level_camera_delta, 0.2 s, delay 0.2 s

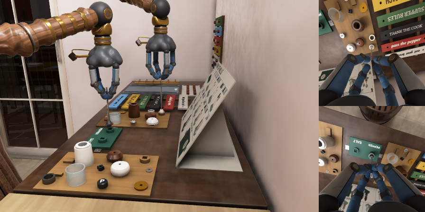R -199 225 876, 0 100 0, 60 0 80, 1, tips 0 -11 178, 10 0 179, 0 10 179, -10 -1 179. L 6 192 1084, 0 100 0, -40 0 92, 21, tips 0 20 179, 20 0 179, 0 -20 179, -20 0 179. Base. Camera 390, 0 30 95, 100 1 0

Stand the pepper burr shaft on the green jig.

R500504500500500500499t500506497i491500495m500491495r510500495 L499511500500500500501t500500500i500500500m500500500r500500500 B500500500
